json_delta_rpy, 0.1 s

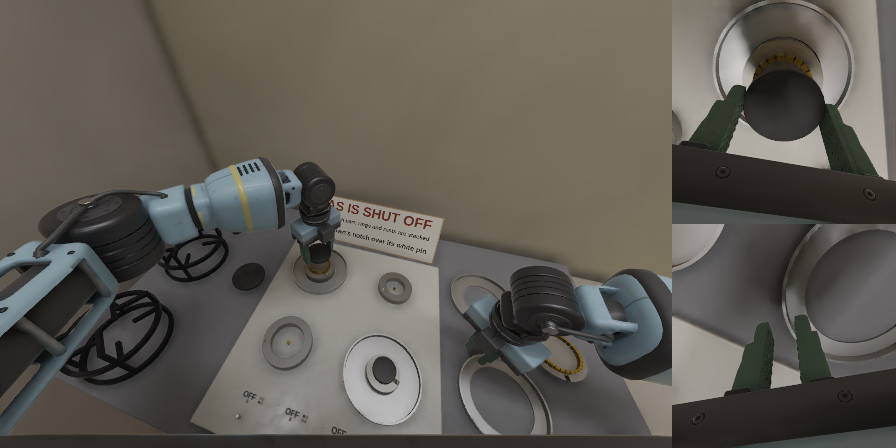R 325 -285 52, 0 0 -100, -90 -43 0, 20. L 551 46 89, 0 0 -100, 65 -76 0, 64. Base. Head 0 44. Camera 168 0 552, 73 0 -69, 0 -100 0

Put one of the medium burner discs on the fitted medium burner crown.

{"right": {"position": {"x": -0.5, "y": -0.6, "z": 0.3}}, "left": {"grip": 0.46}}
